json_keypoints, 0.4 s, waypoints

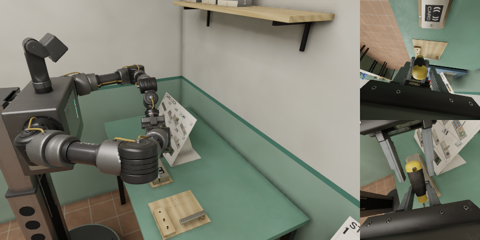R 471 -65 201, 0 70 -71, 100 0 -1, 31. L 472 -35 233, -1 -67 -74, 100 -1 -1, 50. Base. Camera 369 -992 874, 20 86 -48, 98 -22 1
{"right": {"points": [471.3, -149.6, 286.6, 445.4, -65.0, 201.6, 496.4, -65.3, 201.2]}, "left": {"points": [473.5, 45.4, 322.5, 507.2, -35.1, 233.0, 436.9, -34.6, 233.7]}, "base": [0.0, 0.0, 0.000]}

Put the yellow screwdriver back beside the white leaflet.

{"right": {"points": [470.8, -149.6, 287.7, 460.5, -65.1, 202.5, 480.5, -65.1, 202.3]}, "left": {"points": [465.7, 94.1, 431.2, 500.3, 42.8, 322.5, 430.0, 45.9, 321.5]}}
